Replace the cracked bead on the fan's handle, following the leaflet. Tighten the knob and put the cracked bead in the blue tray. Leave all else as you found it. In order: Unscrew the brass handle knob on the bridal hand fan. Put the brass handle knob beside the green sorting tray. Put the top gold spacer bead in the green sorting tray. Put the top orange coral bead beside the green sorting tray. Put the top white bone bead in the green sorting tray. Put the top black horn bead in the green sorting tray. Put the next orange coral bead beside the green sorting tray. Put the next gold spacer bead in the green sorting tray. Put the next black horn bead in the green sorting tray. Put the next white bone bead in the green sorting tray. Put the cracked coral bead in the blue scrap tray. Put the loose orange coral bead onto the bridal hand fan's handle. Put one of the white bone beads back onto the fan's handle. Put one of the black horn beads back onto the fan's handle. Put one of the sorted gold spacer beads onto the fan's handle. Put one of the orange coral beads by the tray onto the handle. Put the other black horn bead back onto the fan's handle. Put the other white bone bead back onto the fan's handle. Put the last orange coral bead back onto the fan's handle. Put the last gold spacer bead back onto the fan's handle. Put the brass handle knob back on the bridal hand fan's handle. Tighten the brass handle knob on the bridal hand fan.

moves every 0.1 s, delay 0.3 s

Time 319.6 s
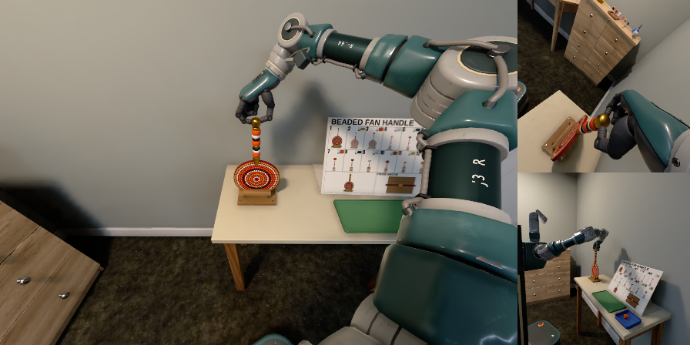C542 R496556368500600499400500504010t516530606i517565608m507543569r490540561l479540555e576516310 E475542

R497500498500520499500e494476485
R497501497500518499500e479456476
R498500497500518499500m500501498r499501499l500501499e465444468
R499499497501517499500e461451469
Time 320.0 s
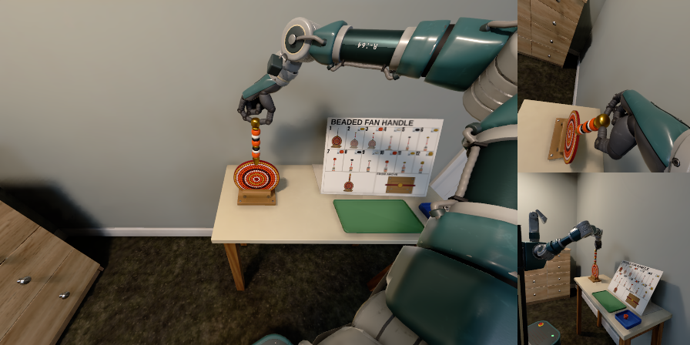C542 R497556368499600500414500551010t517530606i518565608m507543565r490541558l479540552e579507302 E475542

R500499498e475473481
R499499498500504500500m500501499r500501499
hold
hold
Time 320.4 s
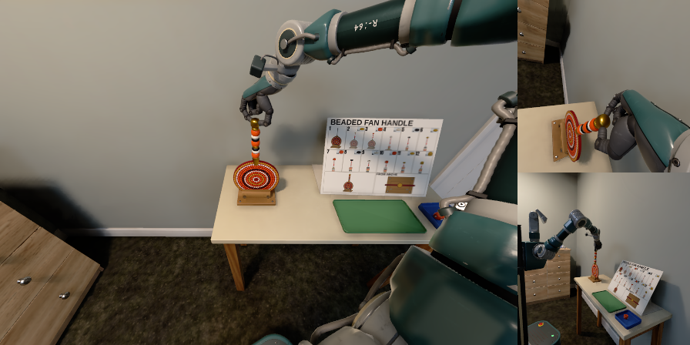C542 R497556368500600500429500570010t516529606i518565607m507544563r490542557l478541551e566489291 E475542

R499499498
hold
hold
hold
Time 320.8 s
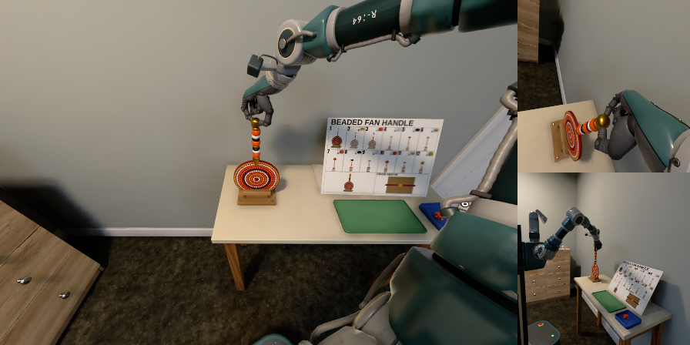C542 R497556368499600499430500571011t516529606i518565607m507545562r490542556l478541551e566489291 E475542

R499499498500499500500t503507497i501495498
R498500498500495499500t501503499i500498499
R497500498500478499500t500499500i500501500
R496500499500460500500t499498500
R498500501500449501500t500498500i500502500
R499500501500447501500t500498500i500503500
R498499499499446501500t499497500i500503500
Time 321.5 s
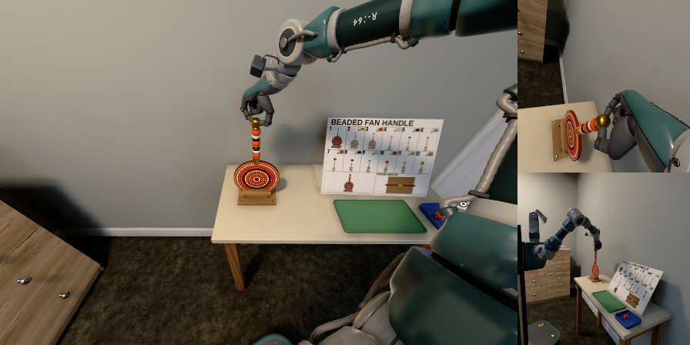C542 R497556368500600499417501556012t516528607i518566607m507545562r490542556l478541551e572497298 E475542

R498498498499446501500e471528536
R498498498499446501500m500499504r500498502l500499502
R499499498499449501500t500499500i499501500m500499506r500499504l500498505
R498500497498459501500t501500500l500499504
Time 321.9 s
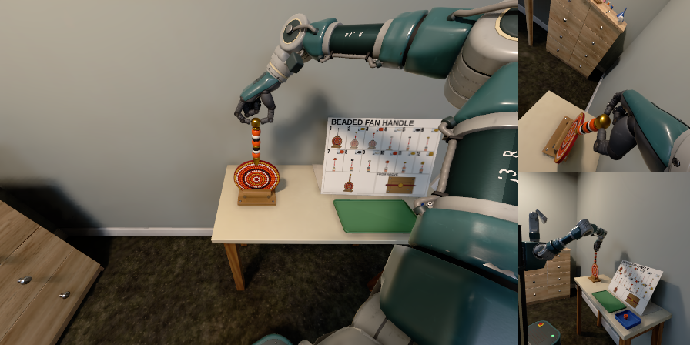C542 R496556368500600500401500487017t516525607i518569608m507545562r490542556l478541551e567511312 E475542

R499500497499470500500m500500506r500499506
R500499498499477500500m500500506r500499505l500500502e475511512
R499499498500479500500m500499505r500499505e480518513
R498500499500480500500r500500502e483528516
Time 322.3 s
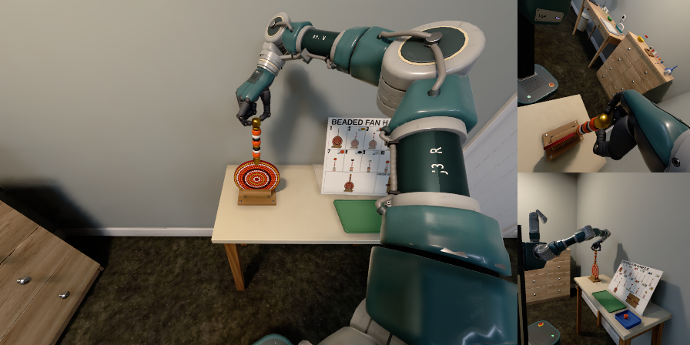C542 R496556368499600500428499431018t516524607i517570607m507544568r490541560l478540555e553516320 E475542

R499500499500487499500r500500501l501500502
Re494512506
hold
R500499498500500500500l500500501
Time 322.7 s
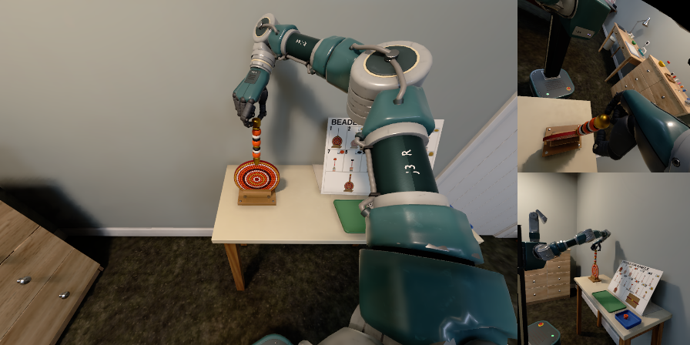C542 R495556368499600500451499413018t517524607i517570607m507543574r490540565l478540557e547523325 E475542

hold
R499500498l500499501
hold
hold
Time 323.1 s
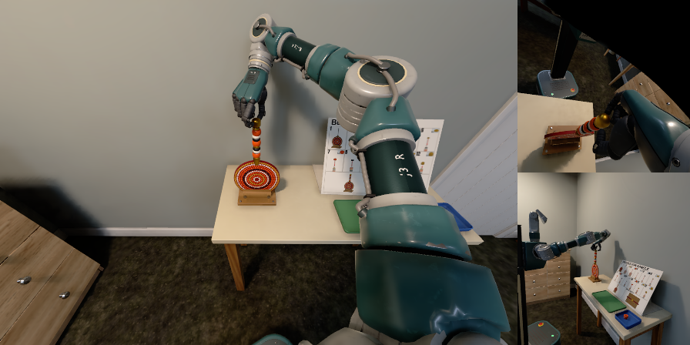C542 R496556368500600500453500412018t517524607i517570607m507543574r490540566l479540559e546524325 E475542

R500499498500501500500t500502500i500498500
Rt501505500i501495500
hold
Ri501495500
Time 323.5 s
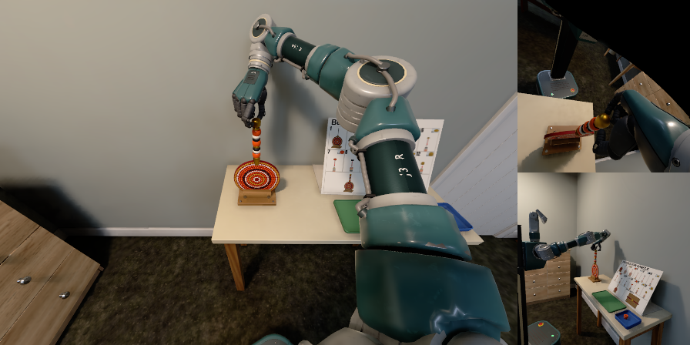C542 R496557367500600499452499412017t517524607i517570608m507543574r490540566l478539560e547524325 E475542

Rt500502500i500501500
Rt500498499i500499499
Rt500502498i501495498m500500498r500500499l500501499
R500500499500504500500t500505497i501491496m500500497r500500497l501500497e501497498
R500500499501521500500t500507497i501490496m500500497l501501497e518487491
R501499499501540499500t500507498i501490497m500500497r500500497
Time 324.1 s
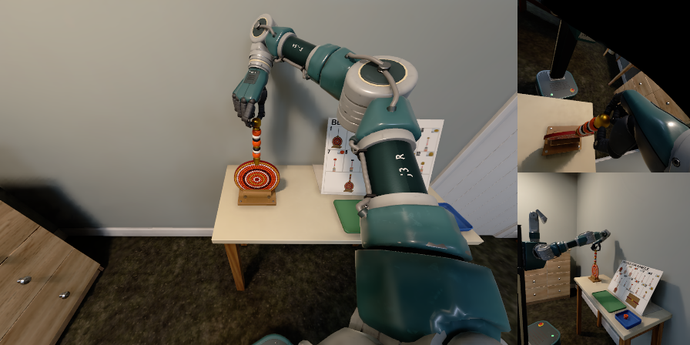C542 R496556367500600499452499412012t517528606i518567608m507543574r490540566l478539560e547524325 E475542

R502499499501551500500m500500497r500500497l501500498
R502500500501553500500t501508497m500500497l500500498
R502500499501554500500i502491496m500500497r500500497l500500498
R502501499501554499500m500500497r500500497l500500498e541488472
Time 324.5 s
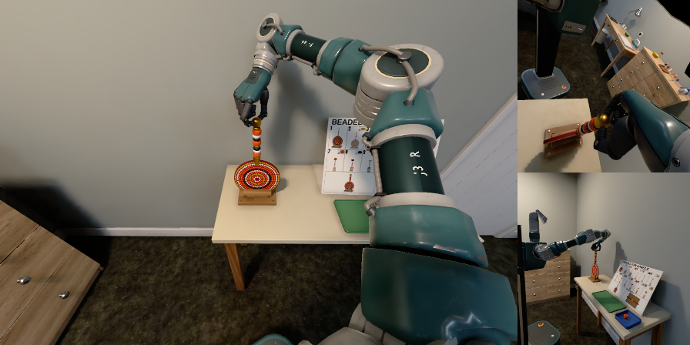C542 R496556368500600500424500435010t517529606i518564607m507543570r490540562l479540556e560518320 E475542

R501501499501554500500
R501500498501551500500m500500497r500501498l500501498
R501500498501542500500
R500500498501532499500
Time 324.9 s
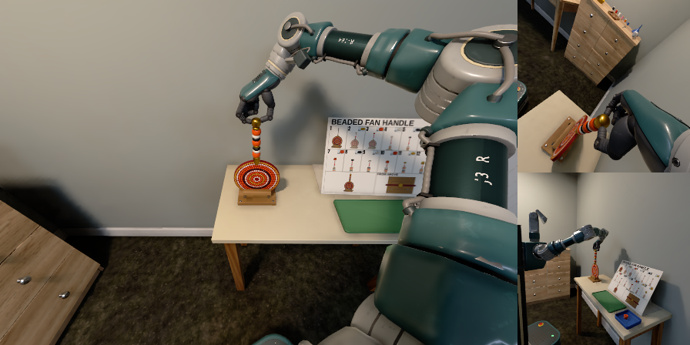C542 R497556368501600499400501504010t517529606i518565608m507543566r490540559l479540554e576513309 E475542

R498501497500527499500m500501499r500501499l500501499e484463476
R498501497500525499500e463446467
R500501498500517499500e464455472
R500500499500508499500m500501499r499501499
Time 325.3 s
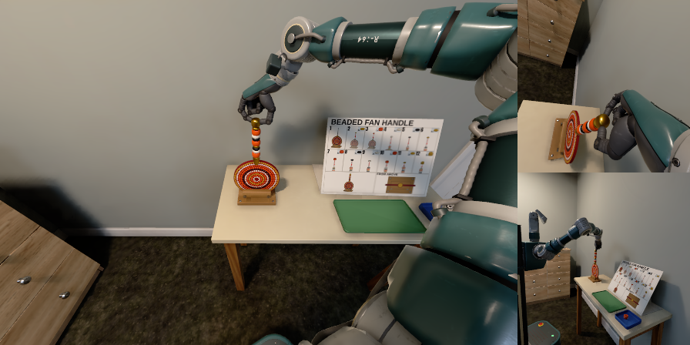C542 R497556368500600500417500555010t517529606i518564608m507543564r490541557l478541552e575500298 E475542

R500501499500502500500
hold
hold
R499501499500499500500t502507497i501492497r500501500
